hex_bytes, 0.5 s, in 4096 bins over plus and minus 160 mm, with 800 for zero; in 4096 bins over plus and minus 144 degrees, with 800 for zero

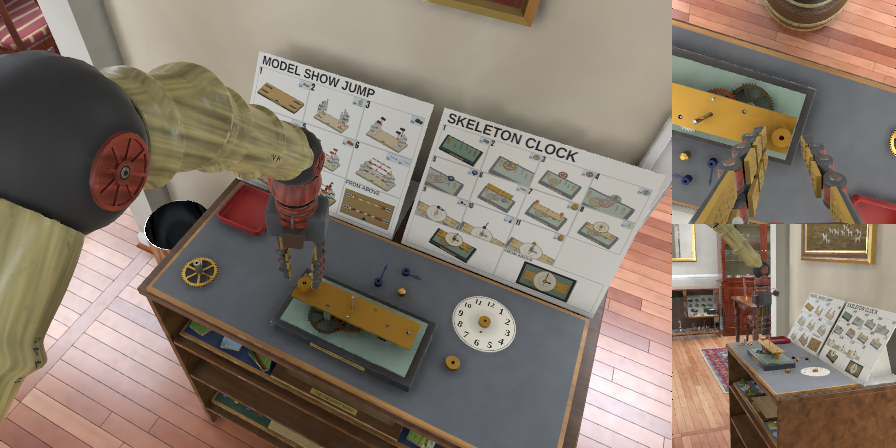R -51 758 521, 1 100 1, -99 0 14, 39. Base. Camera 895, 1 77 64, 100 -1 0

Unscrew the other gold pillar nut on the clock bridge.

7FE7E680A800800800B53800800800
